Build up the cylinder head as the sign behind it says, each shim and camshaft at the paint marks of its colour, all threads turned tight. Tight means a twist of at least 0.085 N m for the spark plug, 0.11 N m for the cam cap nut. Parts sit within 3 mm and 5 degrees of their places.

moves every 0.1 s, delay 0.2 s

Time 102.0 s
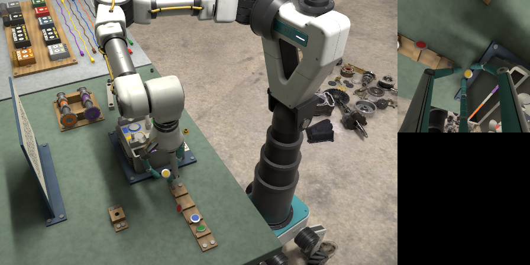C542 R480690414496600508458491590029t500489699i523513700m477513699e446603487

Rt500499501i495499500
Ri495497500m505497500
Ri497498500
Ri499499500
Rt500498499
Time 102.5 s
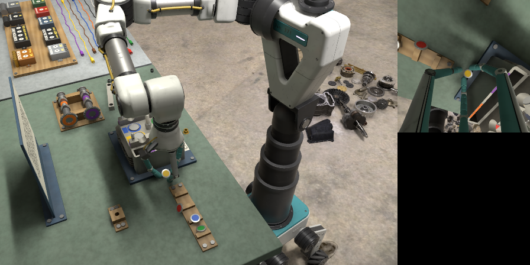C542 R480690414496600508458491590023t500489700i518511700m482511699e446602487

Ri498499499m502499500
Ri497498499m503499500
Rt500499500m504499500
Rt500500501i496499499m504499500
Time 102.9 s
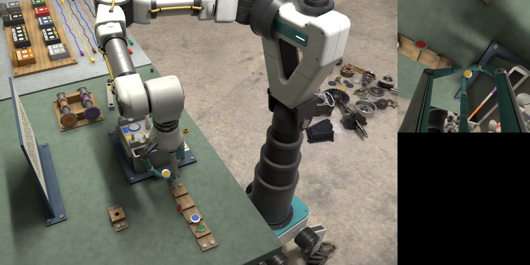C542 R480690414496600508458491590022t500488699i518510700m482510699e446603487

Rt500502502i496499500m504500500
Rt500503501m504500499
Rt500503501i495500500
hold
Rt500497499i499501499m500500499
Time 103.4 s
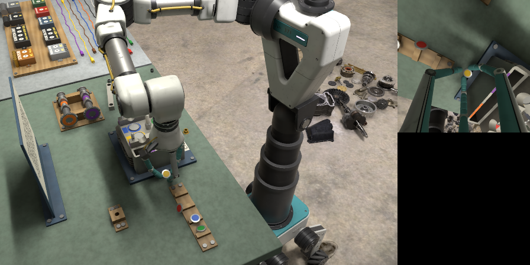C542 R480690414496600508458491590020t500490700i518509700m483510700e446602487

R500500499500500500500t500497499i500501499
R498500496t500497499i501502499
R497499493499500500500t500497500i500502499m501501499
R496499491498500499500i499501499m502501499
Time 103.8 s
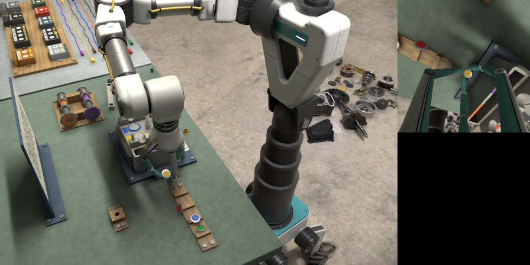C542 R480690414496600508458491590022t500489699i518510700m482510699e446603487

R495499489497500499500t500499501i498499499
R494499487497500499500t500501501i498498500m502500500
R493499486497500499500t500502501i499498501m500499501
R493500485497500499500t500503501i500499501
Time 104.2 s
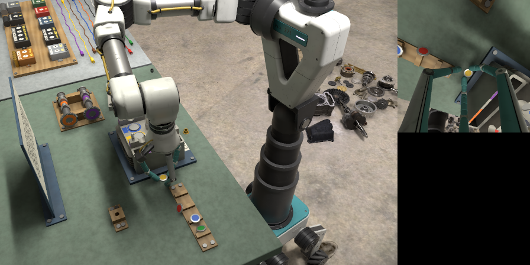C542 R478690410497600505458494590022t500488699i517511699m483511699e446603487

R493500485497500499500
R493500486497500499500
R494500488t500497500
R496500491498500499500t500496500
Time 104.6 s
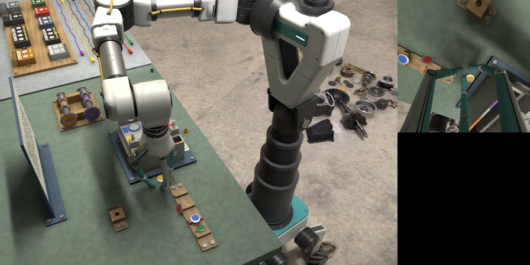C542 R475690405499600502457498590018t500492700i517510699m483510700e446604486

R498499494t500497499
Rt500497499
Ri501500500m499500500
Rt500500501
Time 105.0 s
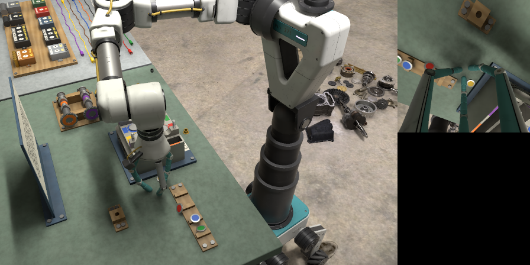C542 R473690402500600500458500591020t500489699i517510699m483510700e446605486

Rt500501501
hold
R502496502501500501500t500496500i499499500m501499500
R503490506502500501500t500495500i496498500m504498500
R504488512503500502500
R506491519504500502500
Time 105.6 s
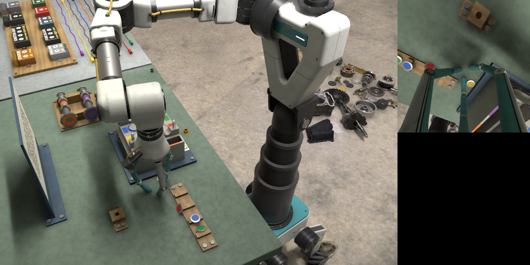C542 R473690402500600500458500591022t500488700i518510699m482510700e446605486

R506496523504500502500
R507500523504500502500
R505500518503500502500
R504500511502500501500
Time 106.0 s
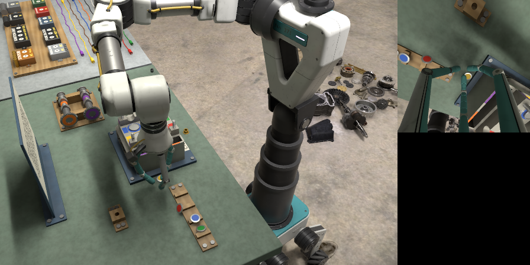C542 R474687408498600504457496590019t500484700i514508699m486508699e446603488

hold
hold
hold
hold
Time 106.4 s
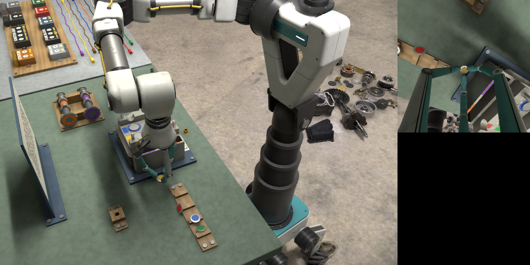C542 R475688413497600506458493590019t500484700i514508699m486508699e445602490

R501503499
R501507499
R501508500
R501506500
R501503499
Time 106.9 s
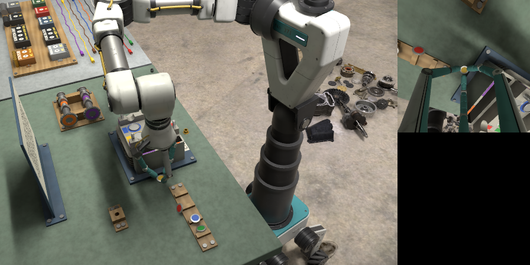C542 R475689413497600507458492590019t500484700i514508699m486508699e445603489

R500501498499500500500
R499501497498500499500
R498500495
R497500493497500498500
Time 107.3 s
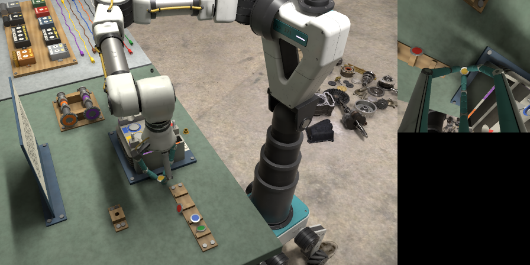C542 R475690413497600506458493590019t500485699i514508699m486508699e445604489

R496500491496500498500
R495500490496500498500t500499500
R495500489496500499500i501500500
R495500487m500499500
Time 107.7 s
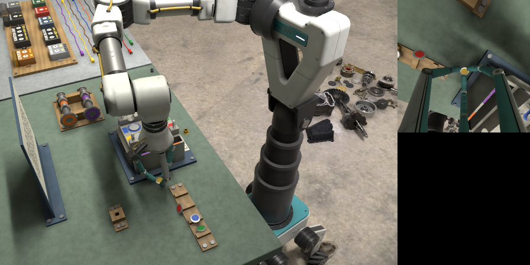C542 R474690411499600503458497590019t500484699i514508699m486509699e445604490

R496500487
R497500487
R498500489
R499500493i499500500
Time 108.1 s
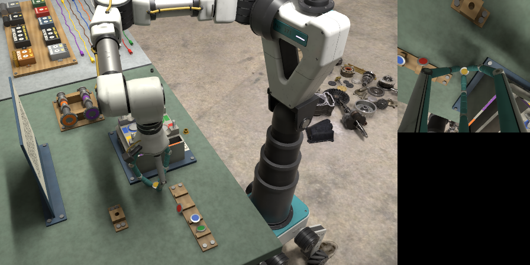C542 R472690407500600500458500591020t500483699i515508699m486508699e445605490

R500500496
hold
Rm501500500
hold
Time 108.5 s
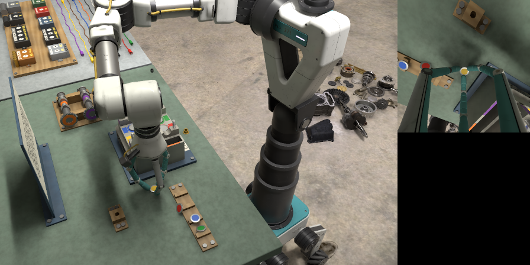C542 R471690404500600500458500591020t500483699i514508699m486508699e445606488

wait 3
Rm501500501
hold
hold
R501500500
hold
Rm500501500
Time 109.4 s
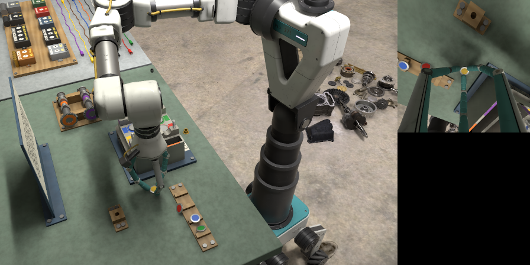C542 R471690404500600500458500591019t500483699i514508700m486508700e445606488

hold
Ri499500500
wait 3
Ri498500500
Rm500501500
hold
hold
R501495500e500495501
R502489500
R502482499
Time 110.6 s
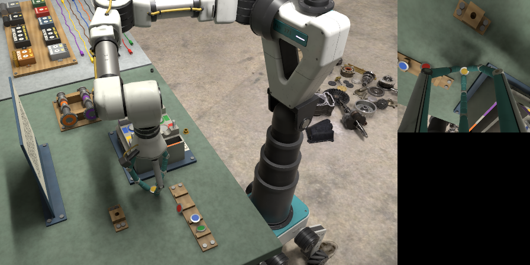C542 R471690404500600500458500591020t500483699i514508700m486508699e445606488

R503479498i501500500
R502484497m500499500
R502491498
hold
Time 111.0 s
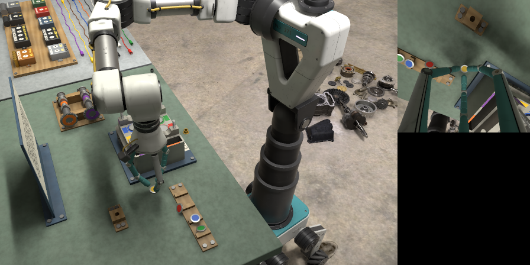C542 R471686403500600500457500591019t500483699i513508700m486509699e446602488

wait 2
Ri501500500m499500500
Rt500489503i510506503m490506503
Rt500466506i531518506m470518506
Rt500442504i546526504m454527504
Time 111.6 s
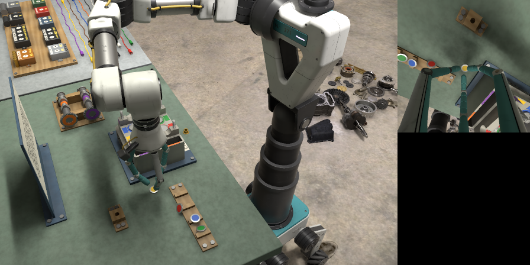C542 R471684403500600500457500591019t500483699i514508700m486508699e446601487

Rt500442498i548527499m452528499
Rt500460495i537521495m463521495
Rt500477495i525514495m475514495
hold
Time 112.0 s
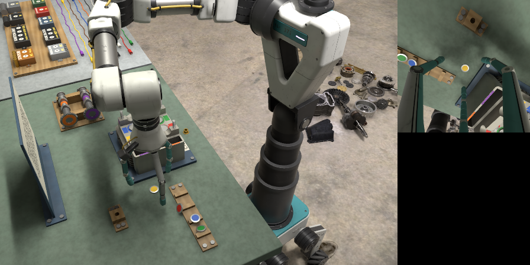C542 R471684403500600500457500591127t500426705i559534705m441534705e446601487

Ri505503498
Rt500502500i499500499m501499499
Rt500509500i493496499m507496499
Rt500512500i490495500m510495500
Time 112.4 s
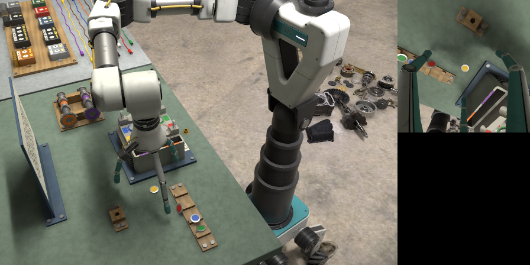C542 R471684403500600500457500591175t500404700i583548700m417548700e446601487

Rt500511500i490494500m510495500
Rt500511500i490494500m510494500
Rt500511500i490494500m510494500
Rt500511500i490495500m509494500
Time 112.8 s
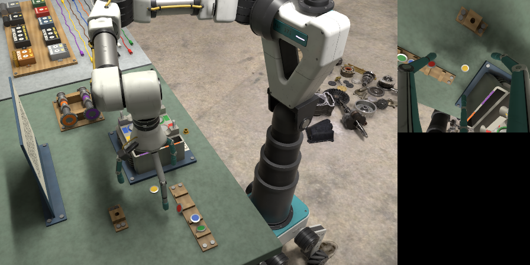C542 R471684403500600500457500591152t500418700i571541700m428542700e446601487

Rt500511500i490494500m510494500
Rt500511500i490494500m510494500
Rt500511500i490494500m510495500
Rt500511500i490494500m510494500
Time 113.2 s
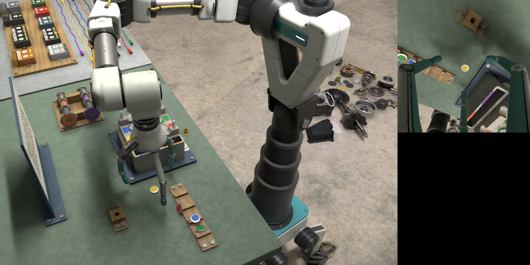C542 R471684403500600500457500591123t500432700i558534700m441534700e446601487

Rt500511500i490494500m510494500
Rt500511500i490494500m510494500
Rt500511500i490494500m510494500
Rt500512493i490494492m510494493
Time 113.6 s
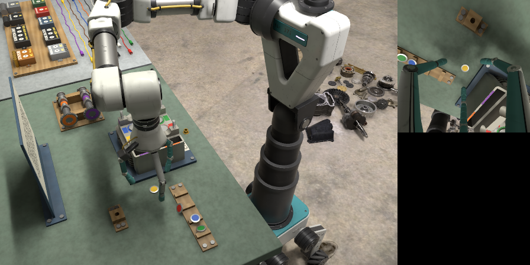C542 R471684403500600500457500591094t500447700i546526700m454527700e446601487

Rt500512483i489494482m511494484
Rt500512473i490494472m510494473
Rt500511475i491495476m510495475
Rt500511485i492495486m508495484
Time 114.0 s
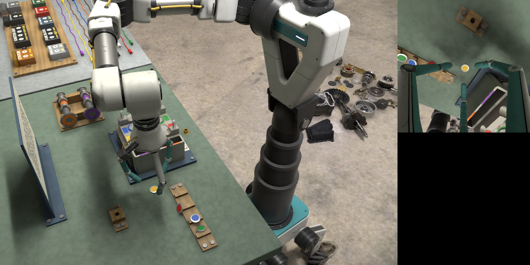C542 R471684403500600500457500591059t500463688i531518687m469518688e446601487

Rt500500499i501501500m499501500
Rt500506497i493496497m506496497
Rt500503499i497499499m503498499
Rt500505498i496498498m505497497
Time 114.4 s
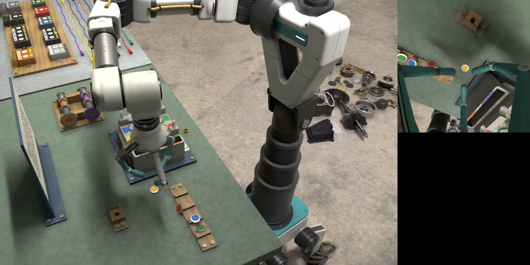C542 R471684403500600500457500591043t500472670i524514670m475514670e446601487

Rt500504499i495497498m505497498
Rt500510495i488493494m512493494
Rt500503499i497498499m503498499
Rt500497502i504502502m497502502
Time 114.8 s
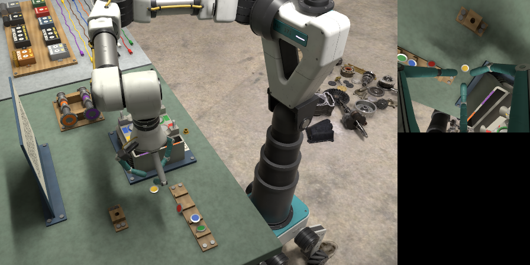C542 R471684403500600500457500591028t500479667i517510666m483510666e446601487

Rm493504504
hold
hold
hold
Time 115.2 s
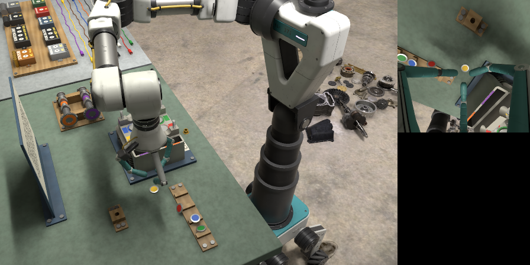C542 R471684403500600500457500591029t500479667i518510667m482510667e446601487

R501501502
R500504504500501500500
R500511504
R500516502
R501520500
R501521500
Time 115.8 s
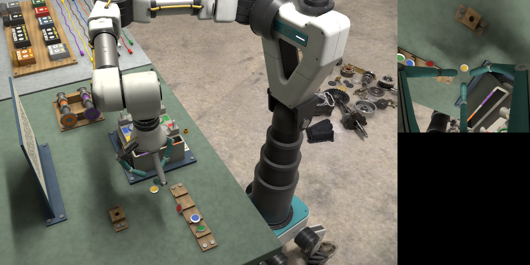C542 R471685404500600500458500591030t500478667i518511667m482510667e445602488

R501522500
R501521500
R502518500
R501514500
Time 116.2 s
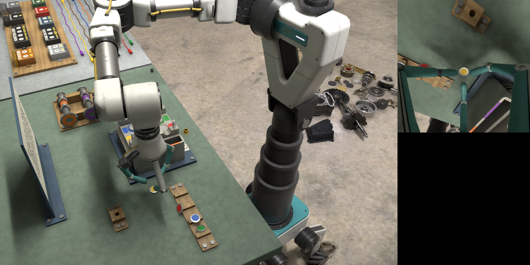C542 R471692404500600500458500591030t500478667i518511667m482510667e445606488

R502508500
hold
hold
hold
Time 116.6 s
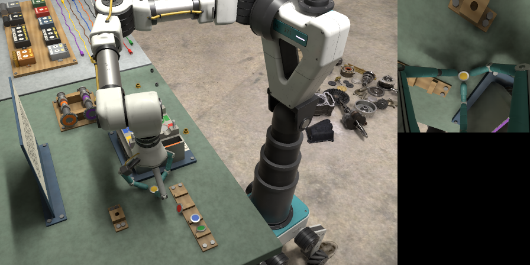C542 R471698404500600500458500591030t500478667i518511667m482510667e445609488

Rt500503500i498499500m502499500
Rt500505500i496498500m504498500
Rm504498500
Rt500505500i496498500m504498500
Rt500505500i496498500m504498500
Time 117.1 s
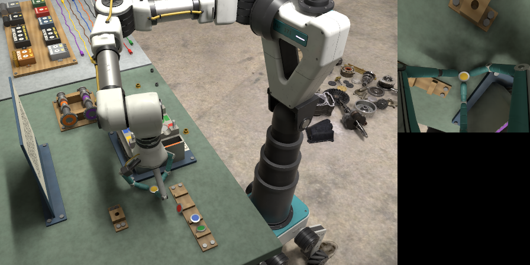C542 R471698404500600500458500591025t500481667i517510667m483509667e445609488

Rt500501500i500499500m501500500
Rt500501498i497498498m504498498
Rt500502498i496497497m504497497
Rt500503498i494497497m505497497
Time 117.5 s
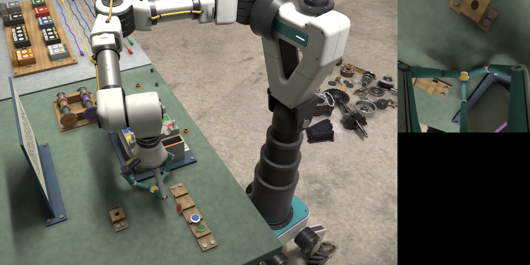C542 R471698404500600500458500591018t500486667i515509668m486508668e445609488

R501496499t500504498m506497497
R501491500
R501479500
R501468501500499500500
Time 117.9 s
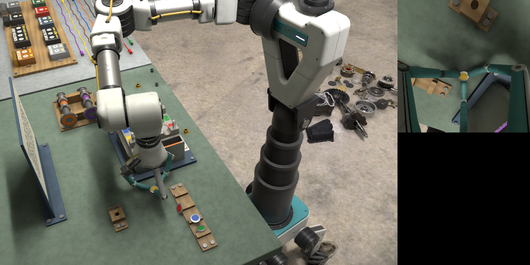C542 R471698404500600500458500591018t500485666i515508667m486508667e445609488

R500454502500493498500
R499445504501487497500
R497438508501480495500
R496436512501476494500e499476516
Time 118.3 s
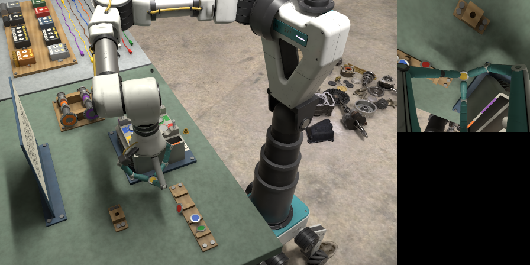C542 R471687405501600500454501589018t500485666i515508667m486508667e445605489

R493438519500473493500e498478524
R491442526499473493500
R487451536499473493500
R484461545498473493500
